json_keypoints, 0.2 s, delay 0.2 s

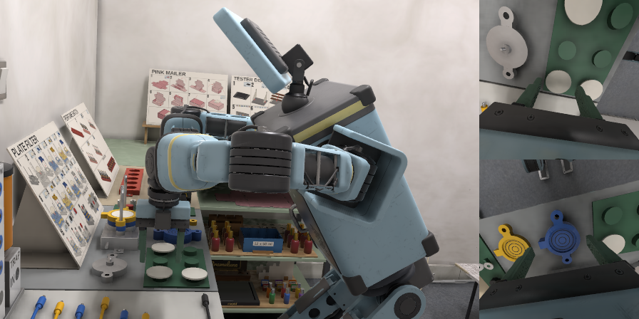R 410 -36 57, 0 0 -100, -1 100 0, 101. L 456 212 54, 0 0 -100, -100 0 0, 65. Base. Camera 467 1206 484, -16 -97 -20, -99 14 9
{"right": {"points": [409.8, -35.2, 177.2, 410.5, -96.1, 57.4, 409.0, 24.8, 56.9]}, "left": {"points": [455.8, 212.7, 174.4, 413.4, 212.5, 54.4, 498.3, 212.2, 54.4]}, "base": [0.0, 0.0, 0.000]}

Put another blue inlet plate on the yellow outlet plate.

{"right": {"points": [409.7, -35.2, 158.9, 410.5, -96.2, 39.1, 408.9, 24.8, 38.6]}, "left": {"points": [456.2, 213.1, 160.7, 413.6, 213.0, 40.7, 498.6, 212.7, 40.6]}, "base": [0.0, 0.2, 0.000]}
